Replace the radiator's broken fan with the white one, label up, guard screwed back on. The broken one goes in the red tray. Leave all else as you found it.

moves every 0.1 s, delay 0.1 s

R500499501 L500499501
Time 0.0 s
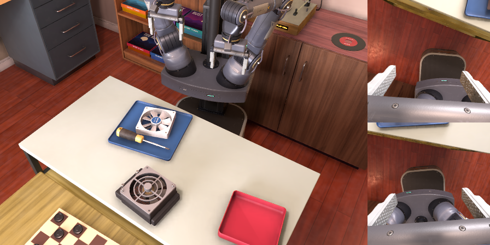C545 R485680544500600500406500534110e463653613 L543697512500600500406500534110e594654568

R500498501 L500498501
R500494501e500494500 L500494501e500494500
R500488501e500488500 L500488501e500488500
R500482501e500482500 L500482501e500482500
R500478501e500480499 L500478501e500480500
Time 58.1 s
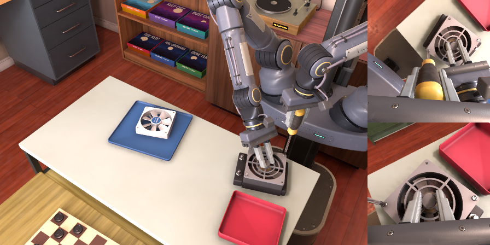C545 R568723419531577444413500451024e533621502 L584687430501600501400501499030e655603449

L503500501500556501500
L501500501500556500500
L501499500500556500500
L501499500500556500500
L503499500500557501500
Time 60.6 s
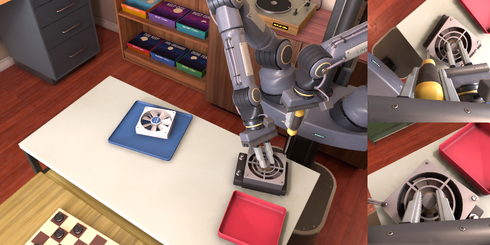C545 R568723419531577444413500451024e532621502 L584688430500600501410500457030e654602452

L502502501499445500500
L502502500500446500500
L500502500500445499500e490501516
L500502500500447499500
L502502500500450500500
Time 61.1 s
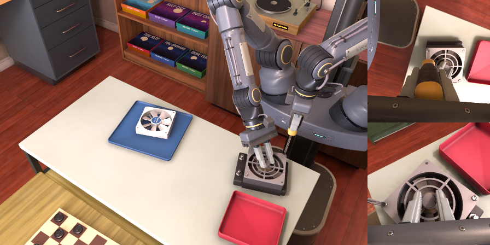C545 R568723419531577444413500451024e533621502 L584688430500600501473501404030e652602458

L501502500500467500500
L501502500500486500500
hold
hold
L501500501
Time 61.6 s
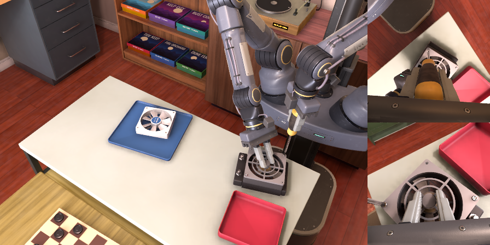C545 R568723419531577444413500451024e533621502 L584688430501600501520501402030e650602462

R501500501 L501497501
L501490500
R501499501 L501483500500503500500
L501479500500521500500
R501498501 L501480500500541501500
L500481499500553501500
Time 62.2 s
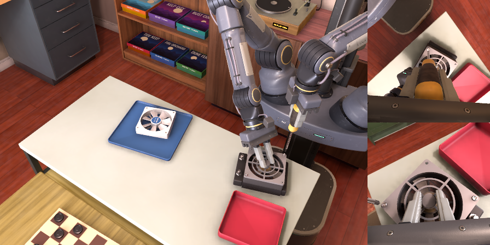C545 R568723419531577444413500451024e533621502 L584681429501600500501500400030e653602460

L498482497500557500500
L496485494500558500500
L495487492500559500500
L495490490500559501500
L492493489500559500500
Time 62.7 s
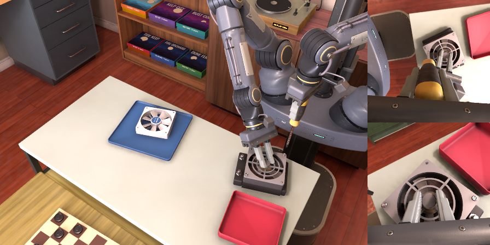C545 R568723419531577444413500451024e533621502 L582674427501600500421500439030e654602454

L490496486500560500500
L488498485500559500500
L489500483500558501500
L487500485500559501500
L485500486500559500500
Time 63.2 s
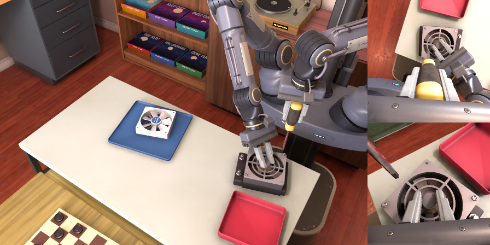C545 R568723419531577444413500451024e533620502 L576672419500600500408500538030e650605445

L484500488500559500500
L482501490500559500500
L483500491500560501500
L482500493500559501500
L481500494500560501500
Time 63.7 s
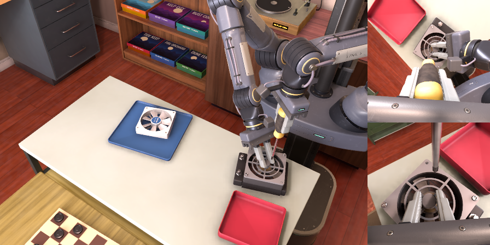C545 R568723419531577444413500451024e533620502 L567673413500600500487500599030e642611436

L479501498499560500500
L479502499499559500500
L481504498500559500500
L485506498500560501500
L488508499500559501500
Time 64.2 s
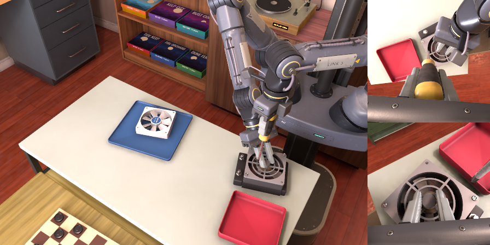C545 R568723419531577444413500451024e533620502 L556674411501600500580500560030e632620430

L490510499500560501500
L491514499500560500500
L494515499500557500500
L497516501500551500500
L501515501500546501500
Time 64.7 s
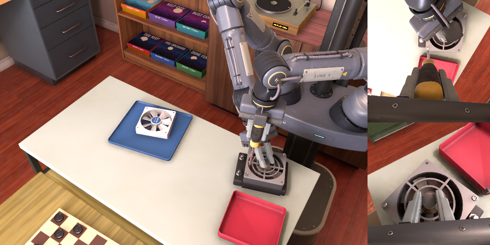C545 R568723419531577444413500451024e533620502 L550680411500600500592500461030e627627425

L502511501500534501500
L502506500500522501500
L501503501500512500500
hold
hold
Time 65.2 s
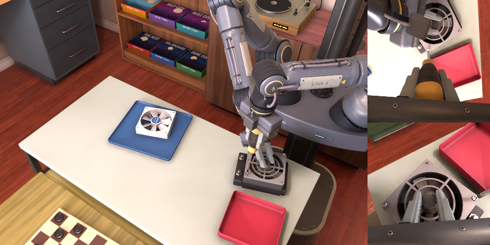C545 R568723419531577444413500451024e533620502 L550686411500600500558500419030e628629421

L502499500500500500500
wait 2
L501499501
hold
L501500501
L501501501
L501503501
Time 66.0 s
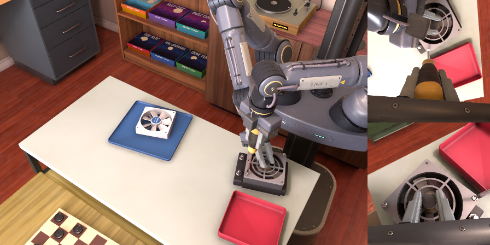C545 R568723419531577444413500451024e533620502 L550686411500600500558500418030e628629421

L501504500
L501504500
L501503500
L501503501
L502503501
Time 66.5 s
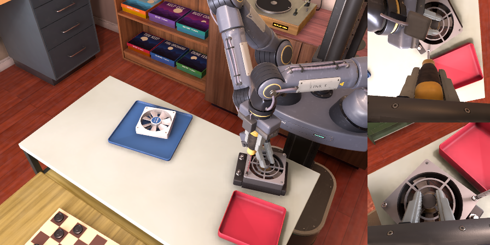C545 R568723419531577444413500451024e533620502 L550688411500600500558500418030e628629421

L501503501500488500500
L501503501500466500500
L502503501500449500500
L502503501500442500500
L501502501500443500500
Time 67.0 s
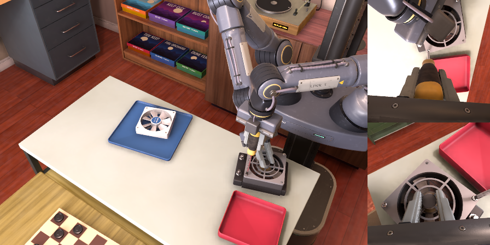C545 R568723419531577444413500451024e533620502 L550689411500600500590500457030e627627423

L501502501500441500500
L501502501500442500500
L501502501500441500500
L501502501500441500500
L500502502499441500500
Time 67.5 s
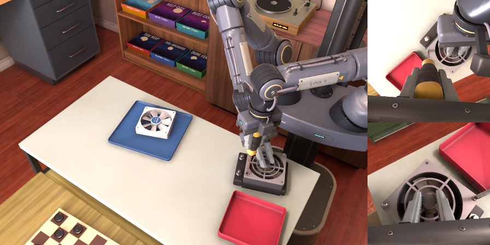C545 R568723419532577444413501451024e533620502 L550689411501600500589499545030e626625427

L500502502499442500500
L501502502499441501500
L501502500500442501500
L501502500500441501500
L500502500500442500500
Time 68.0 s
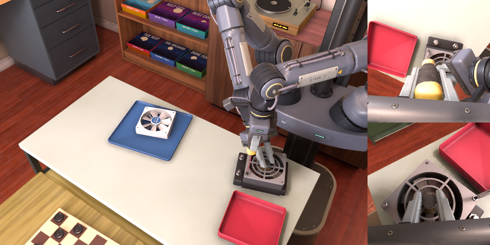C545 R568723419532577444413500451024e533620502 L550689411500600500507500600030e625623433

L500502501499443500500
L500502501499441500500
L500502501499441500500
L500502501499442500500
L500502500499442500500
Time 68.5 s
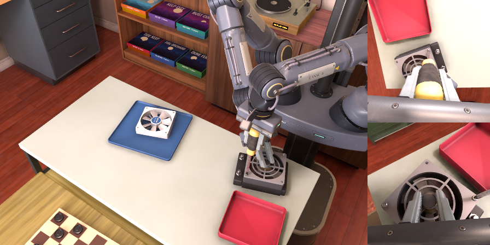C545 R568723419532577444413500451024e533620502 L550688411501600500418500557030e623622438

L501502499500441500500
L502502499500441501500
L501502500499442500500
L501502501499441500500
L500502501499441499500
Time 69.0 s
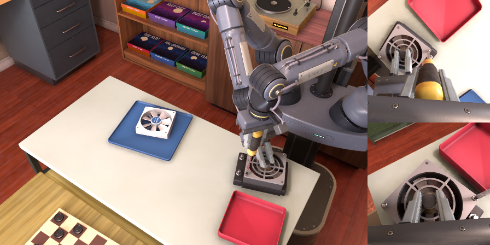C545 R568723419532577444413500451024e533620502 L550688411500600501413500450030e620621445

L502502499500443500500
L501502500500454500500
L501502500500475500500
hold
hold
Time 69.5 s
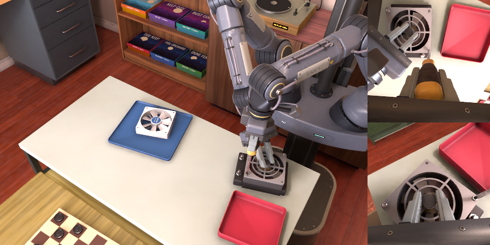C545 R568723419532577444413500451024e533620502 L550688411500600500468501405030e618622449

L502499500
L501497500500504500500
L501496501500522500500
L502497502499543501500
L502498501500554501500
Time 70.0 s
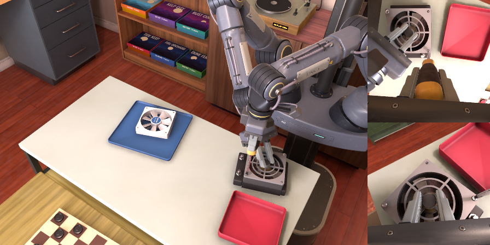C545 R568723419532577444413500451024e533620502 L549688411501600501457501410030e618622448

L502498502500557500500
L502499501500556500500
L501499502500557500500
L502499501500556500500
L502499501500555500500
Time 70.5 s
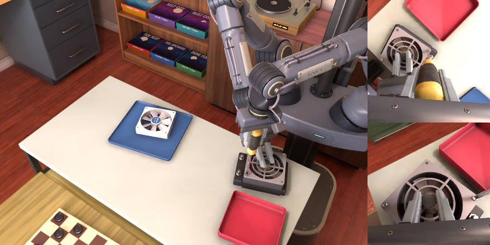C545 R568723419532577444413500451024e533620502 L550688411500600500400500496030e622621442

L502499501500556500500
L501499499501556500500
L502499499501556500500
L503499500500555501500
L502498501500556501500
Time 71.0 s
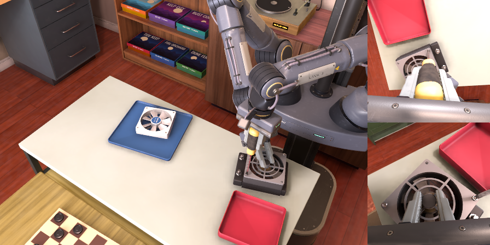C545 R568723419532577444413500451024e533620502 L550688411501600501443500582030e624622436

L501499500500555500500
L502500500500556500500
L503499500500556501500
L502498500500556501500
L501499500500557500500
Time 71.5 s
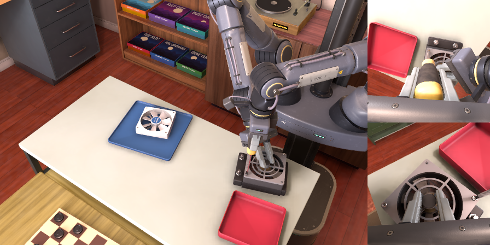C545 R568723419532577444413500451024e533620502 L550688411500600500528500596030e626623431

L501500500500557500500
L500500500500557500500
L501499500500556501500
L501499500500556501500
L501499500500555500500
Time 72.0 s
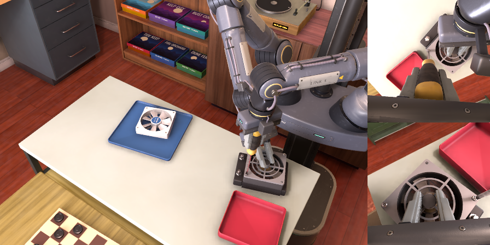C545 R568723419532577444413500451024e533620502 L550688411500600500596500527030e627626426

L501500501500552500500
L500502501500534500500
L502504501500510501500
L502503501500480501500
L501502501500457500500
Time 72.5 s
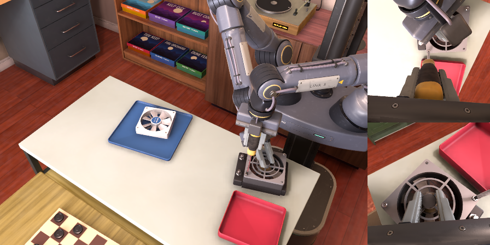C545 R568723419532577444413500451024e533620502 L550688411500600500592500460030e627628423

L501502501500445500500
L501502501500443500500
L501502501500442500500
L501502501500443500500
L501502501500442500500
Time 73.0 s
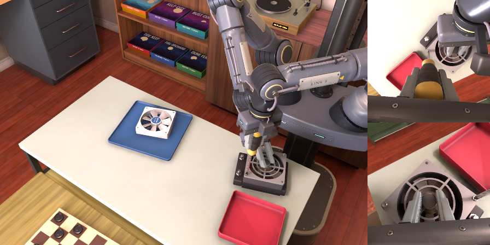C545 R568723419532577444413500451024e533620502 L550688411500600500585499553030e626625428

L501502501500442500500
L500502502499443500500
L500502502499443500500
L502502501500442501500
L501502500500443501500
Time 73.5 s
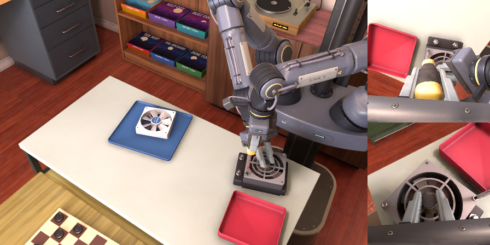C545 R568723419532577444413500451024e533620502 L550688411501600500510500599030e625623433

L500502500500442500500
L500502500500442500500
L500502501499443500500
L500502501499442500500
L500502501499443500500
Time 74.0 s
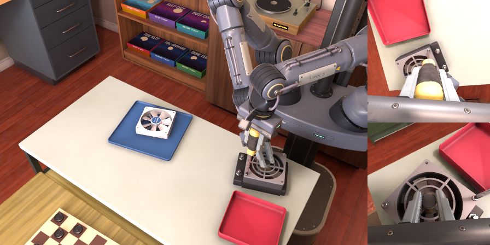C545 R568723419532577444413500451024e533620502 L550688411500600501422500562030e623622438

L500502499500442500500
L500502499500441500500e494500514
L500502500499442500500
L501502500499442500500
L501502500499442500500
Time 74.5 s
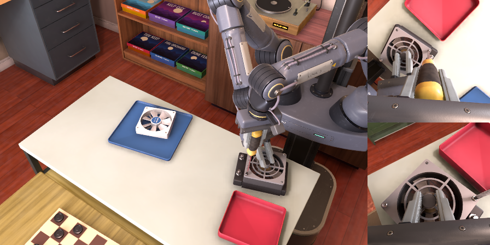C545 R568723419532577444413500451024e533620502 L550688411501600501405501468030e620621444

L501502500499441500500
L501502501499445500500
L501502500500464500500
L502502500500485501500
hold
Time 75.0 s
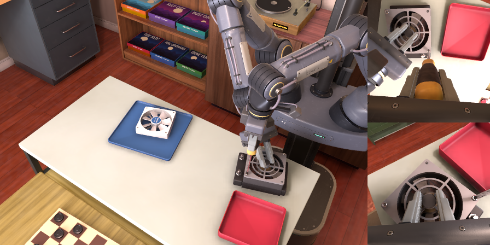C545 R568723419531577444413500451024e533620502 L549688411500600500467501406030e618622449

hold
L501499501
L501497501500503500500
L501496501500521500500
L501496501500542500500
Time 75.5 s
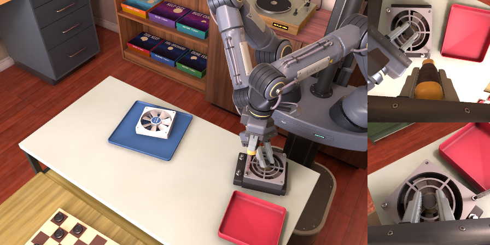C545 R568723419531577444413500451024e533620502 L550688411500600500463500407030e618621449

L501498501500554500500
L502499501500556500500
L503499501500556501500
L503499500500555501500
L502499500500556500500
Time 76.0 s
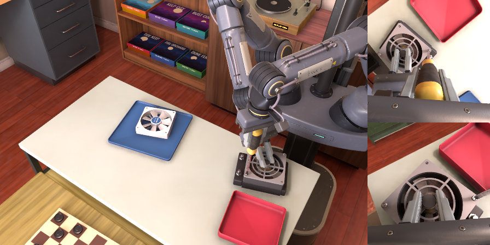C545 R568723419532577444413500451024e533620502 L550687411500600500401500486030e621620443

L502499500500556500500
L502499501500557500500
L502499501500557500500
L502499500500556500500
L501499500500556500500
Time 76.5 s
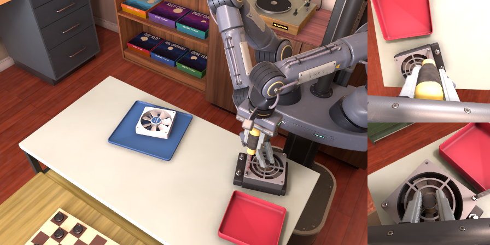C545 R568723419531577444413500451024e533620502 L550687411500600500435500576030e624621438

L502499500500556500500
L501499501500557500500
L503499500500557501500
L502499500500556501500
L501499499500557500500
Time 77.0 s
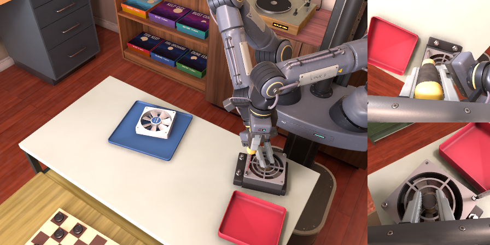C545 R568723419531577444413500451024e533620502 L550687411500600500518500598030e625622433

L501500499500557500500
L501500500500556500500
L501499500500556500500
L500499501500557500500
L501499500500556501500
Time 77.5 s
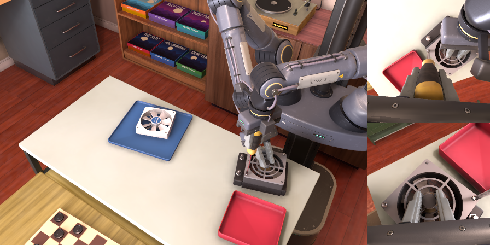C545 R568723419531577444413500451024e533620502 L550688411501600500593499537030e626625428

L501499501500557501500
L500499501500553500500
L501502501500535500500
L501504500500510500500
L502503501500480501500
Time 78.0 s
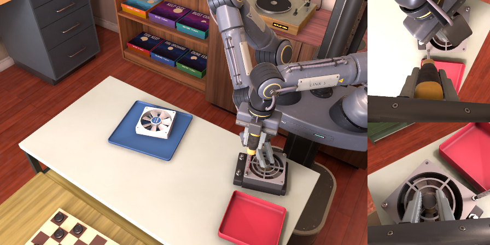C545 R568723419531577444413500451024e533620502 L550688411500600500591500459030e627627424

L501502501500457500500
L501502501500445500500
L501502501500444500500
L501502501500442500500
L502502501500443501500
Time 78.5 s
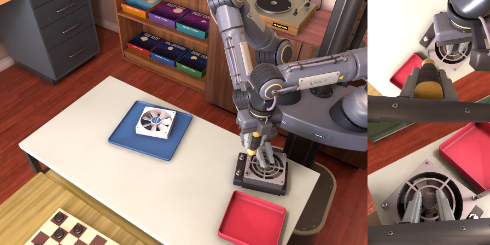C545 R568723419531577444413500451024e533620502 L550688411500600500594500535030e627625427

L500502500500442500500
L500502501500442500500
L500502502499442500500
L502502502499442501500
L502502500500443501500
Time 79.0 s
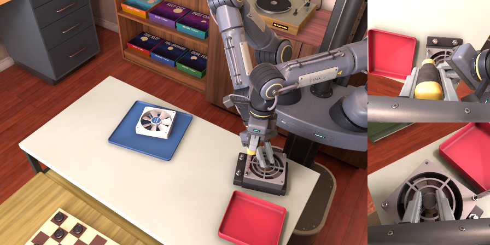C545 R568723419531577444413500451024e533620502 L550688411500600500511500599030e625622433

L500502500500442500500
L501502500500443500500
L500502501499442500500
L500502501499442500500
L500502501499443500500
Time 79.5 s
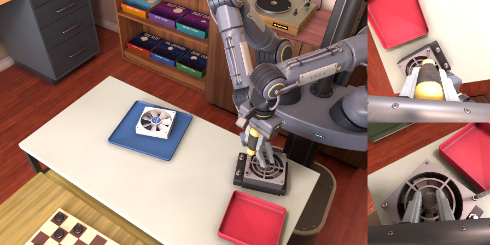C545 R568723419531577444413500451024e533620502 L550688411500600501429500570030e624621437

L501502500500441500500
L501502500500442500500
L501502500500442500500
L501502501499442500500
L501502501499443500500
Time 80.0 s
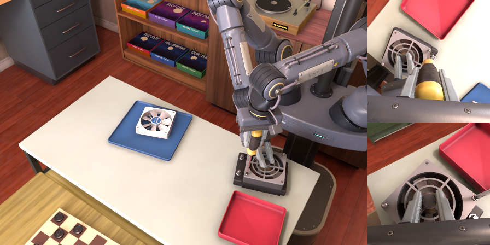C545 R568723419531577444413500451024e533620502 L550688411500600501403500477030e621621443

L501502500500442500500
L501502500500442500500
L501502500500446500500
L501502500500465500500
L501502500500484500500
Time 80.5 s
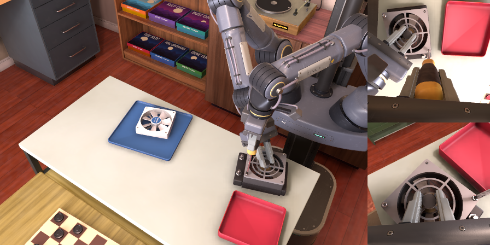C545 R568723419531577444413500451024e533620502 L550688411500600500462500407030e619621449

hold
hold
L501499501
L501497501500503500500
L501496501500522500500
L501497501500543500500
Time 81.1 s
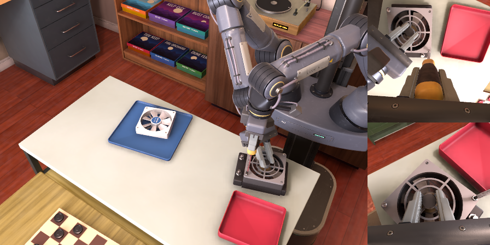C545 R568723419531577444413500451024e533620502 L549688411500600500464500407030e618621449

L503498501500554501500
L503499501500556501500e503499491
L502498501500557500500
L502499500500557500500
L502499501500557500500
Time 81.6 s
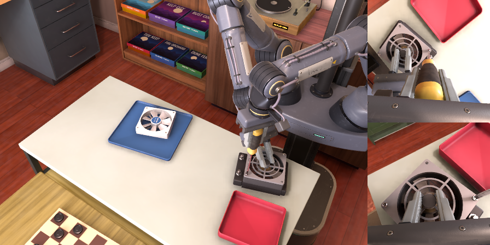C545 R568723419531577444413500451024e533620502 L550687411500600500401500486030e621621444

L502499501500555500500
L501499501500556500500
L502499500500556500500
L502499500500557500500
L502499500500557500500
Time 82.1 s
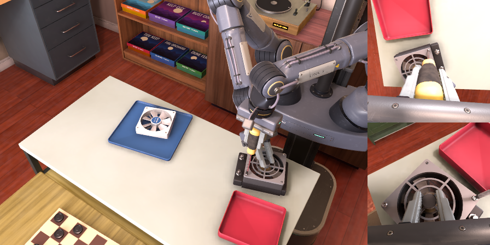C545 R568723419531577444413500451024e533620502 L550687411500600500427500568030e623621439

L501499500500557500500
L501499500500556500500
L501499500500556500500
L501499500500557500500
L503499500500556501500
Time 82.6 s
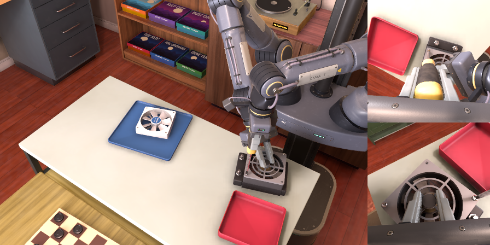C545 R568723419531577444413500451024e533620502 L550687411500600500519500598030e625622434

L502499499501556501500
L501499500500557500500
L500500500500556500500
L500499501500555500500
L500499500500556500500
